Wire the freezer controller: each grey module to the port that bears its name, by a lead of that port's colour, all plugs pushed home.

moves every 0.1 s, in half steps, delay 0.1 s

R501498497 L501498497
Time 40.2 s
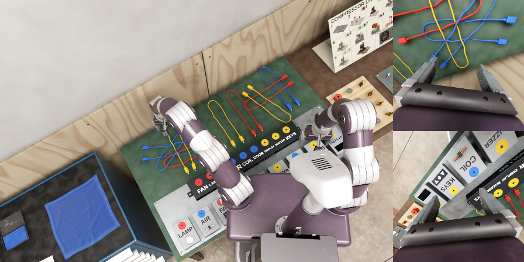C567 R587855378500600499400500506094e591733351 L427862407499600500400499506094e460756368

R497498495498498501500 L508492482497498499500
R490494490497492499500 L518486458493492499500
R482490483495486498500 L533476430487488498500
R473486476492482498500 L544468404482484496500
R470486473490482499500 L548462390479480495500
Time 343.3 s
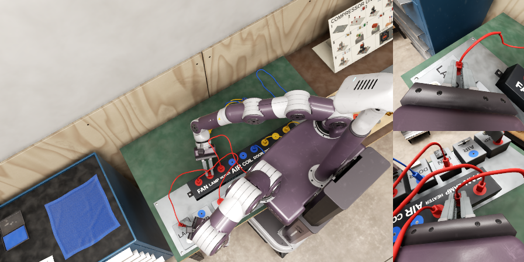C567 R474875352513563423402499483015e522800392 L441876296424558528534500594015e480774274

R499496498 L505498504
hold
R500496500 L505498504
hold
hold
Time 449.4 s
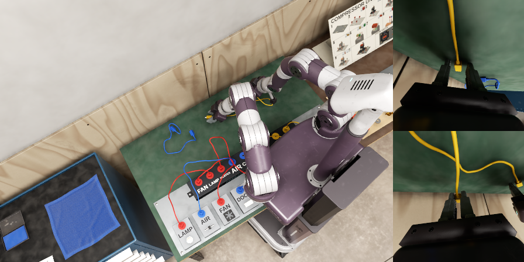C567 R521877460450579535442499418015e568767419 L472888430444582509484500401038e511777397

hold
hold
L500500500500500500462
hold
hold
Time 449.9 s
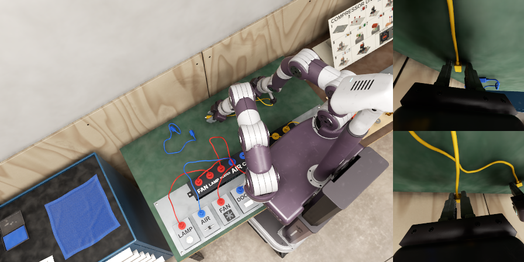C567 R521877460450579535442499418015e568767419 L472888431444582510484500401018e511778397

L500500496
L500492496
R501496497 L500478496
R503486496496504505500 L506458494506500499500
R505470497486508512500 L516442487515498499500
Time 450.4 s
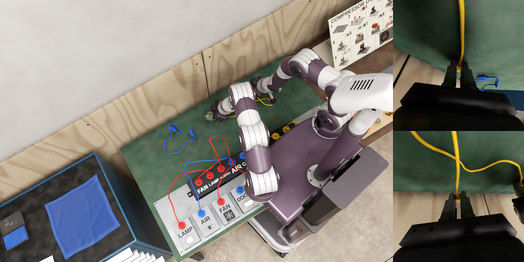C567 R521876460449579535441498419015e568766419 L473884430444582511484502401015e512774395

R509452495475514518500 L524432480525498496500
R512438493467518523500 L531428474532498492500
R515430490462522523500 L538428470537498485500
R516424487458524523500 L543426470540500481500
R517420486456526524500 L546426471540500474500
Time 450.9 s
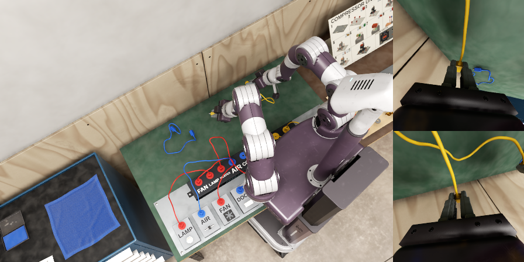C567 R524862458441577523433468433015e573755423 L480867425450581532486529405015e515758383

R520420487453528523500 L548424472540500465500
R520424487452528521500 L548426472537502459500e507452374
R517428486456526519500 L546430471533502460500
R515434485457526517500 L541436471528500460500
R517436482454528516500 L544436467525500457500
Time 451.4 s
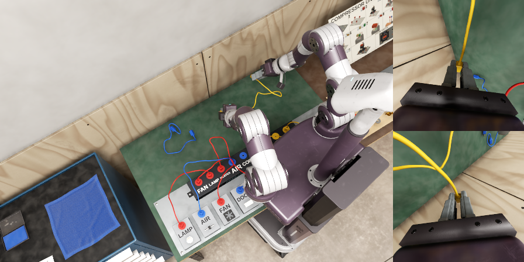C567 R529842455431571509430435471015e581739424 L492848418476577559499561421015e517745352

R519432481447530515500 L554430466524502451500
R521436475442530511500 L565432460521504446500
R521442468440530507500 L574438456517506443500
R517456468448526505500e520484473 L565454460510508451500
R512474475462518502500 L548470472503508464500
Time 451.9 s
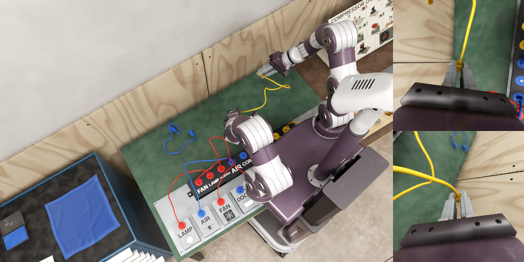C567 R535825448424565495436428529015e589729417 L509831407513568573529567432015e517730339

R506488486479508500500 L526484486502504478500
hold
hold
hold
L501498497
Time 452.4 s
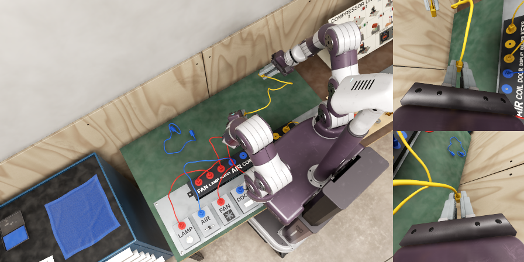C567 R536824446424565491437432538015e590728416 L513829405520565573534565432015e517729339

hold
B500501498
B498505491
B494511479
B491518466
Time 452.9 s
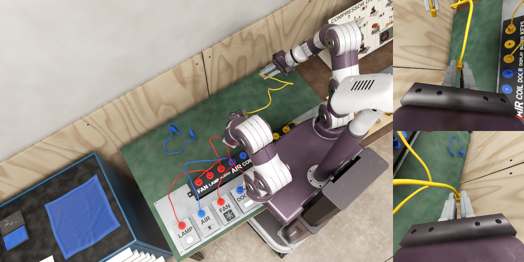C567 R538824446424565493438432539015e591728413 L514829405522566572532565431015e516728338

B488524454
R498496492500502500500 B486529444
B484534435
B483537429
B482540424
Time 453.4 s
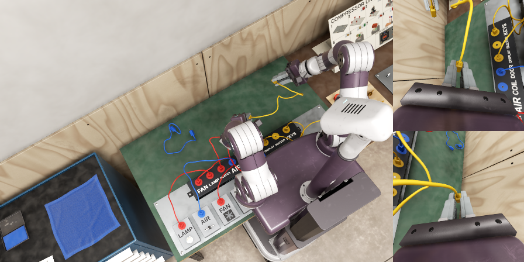C567 R552824434424564510449432552015e597728392 L520829400537566566517565426015e507728334

R499498498 B481542421
B481542420
B481541422
B483538427
B484536432
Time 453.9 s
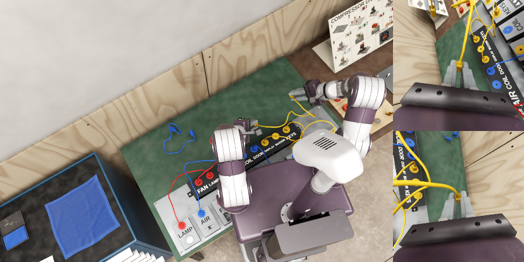C567 R566824415430564531465432564015e598728362 L525829391554565553496565424015e496728332

B486531440
B487526450
B490520461
B493514473
B496507486
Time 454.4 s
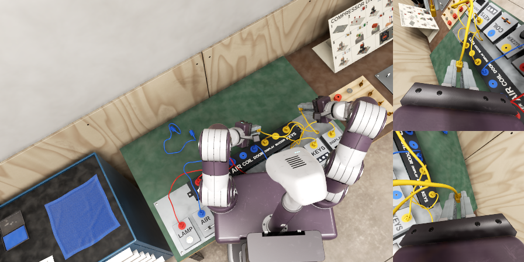C567 R571824403436565542476432569015e595728347 L527829386562565544483565426015e489728332

hold
hold
hold
hold
hold
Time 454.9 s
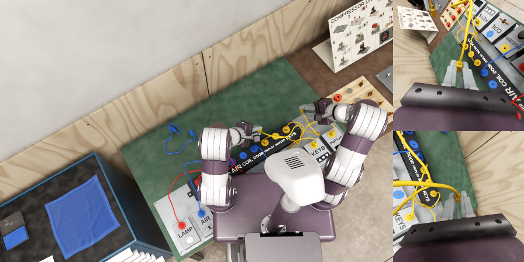C567 R573824403437565543477432569015e594728344 L528829386562566543482565426015e488728332

R497498495498502501500 L499498494499500498500
R495500487487506509500 L505500472489504492500
R490504478475512520500 L514502447478508485500
R480522463462520532500 L522514422463514477500
R472544452453528539500 L528530408452516474500
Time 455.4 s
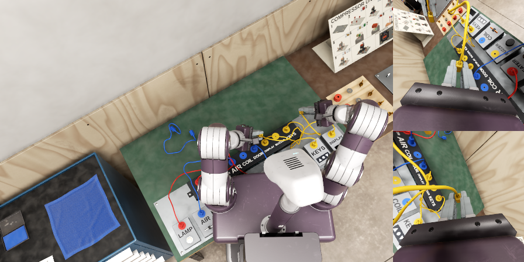C567 R571825399433563539488439579015e595728345 L530829378568565533484558420015e488728333

R471570454453530539500 L526552418448514476500
R474592464457532534500 L522570436450512479500
R481604478462534527500 L513588461455506488500
R489608488463536520500 L507598480460502494500
R494606494465534515500 L501602490465500498500
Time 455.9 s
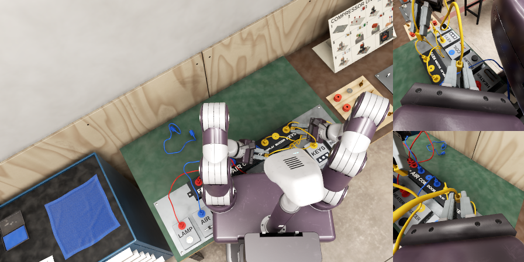C567 R564847390425555536528477593015e605744361 L536847362581559499483522404015e488742360

R497600495469532510500 L499598494469498501500
R498574496478526505500 L497574495479498502500
R499548498486516503500 L497548495488500502500
R499520498494508501500 L496522497495500503500
L499508498
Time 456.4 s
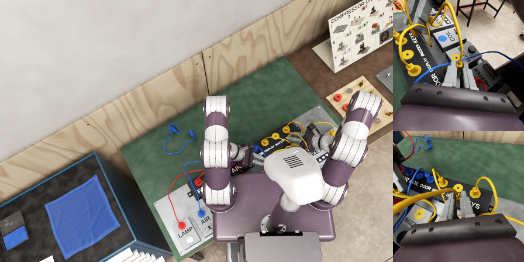C567 R564867390429557540549500587015e610765374 L536867361581557486483500402015e488766379

R499498498
L499498498
hold
hold
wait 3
R481502508 L521502498
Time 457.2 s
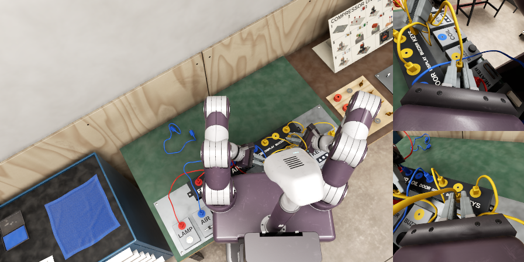C567 R564867390429558541550500587015e610766375 L536868361581557486483500401015e489767379

R460504519 L543506495
R447504524 L555510493
R449504523 L554510496
R459506517 L541512496
R473510510 L527512495
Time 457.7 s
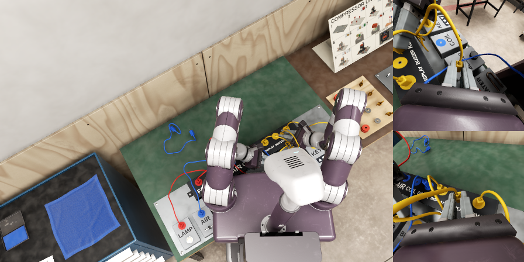C567 R555869395429558541550500587015e599767379 L546870361581558486483500402015e501769378

R488512502 L512512496
R497510499 L504510498
R499510498 L499510498
R499510498 L499510498
R499510498 L499510498
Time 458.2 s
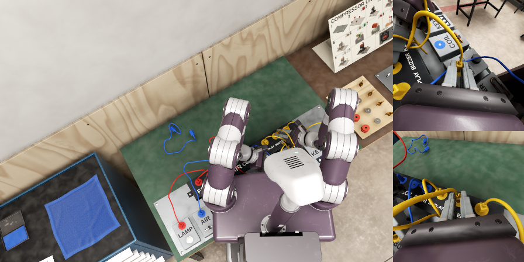C567 R551872396429558541550500587015e595771382 L550873361581557486483500401015e506773379

R499508498 L501506497
L501504497
hold
hold
R497510499 L504510498
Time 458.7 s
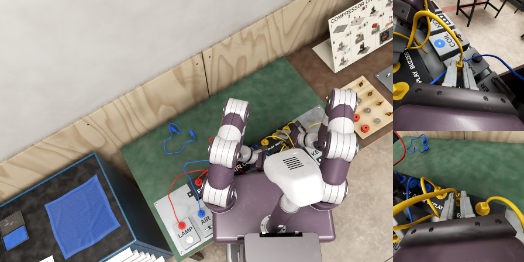C567 R551873396429557541550500587015e595772382 L550874360581557486483501401015e506774379

R496516500 L505514497
R492520502 L507520496
R492522502 L509526495
R494518501 L507526496
R496518502 L504524498
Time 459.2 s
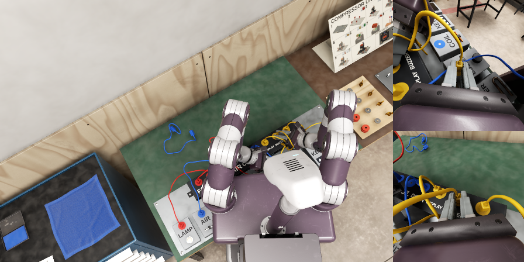C567 R551874396429556542550499586015e595774383 L550875360582555487483502401015e505775380

hold
L504524498
R494518501
hold
hold
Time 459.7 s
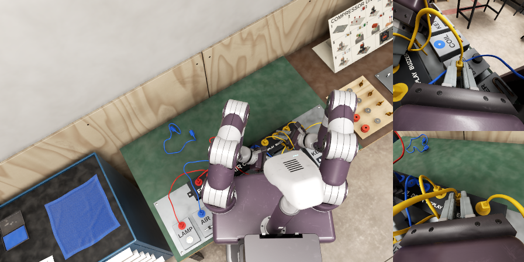C567 R551874396429556542550499586015e595774383 L550875360583555487483502401015e505776380

R498508501 L500510496
R503500501 L496500493
R503498501 L496498493
hold
L500496496
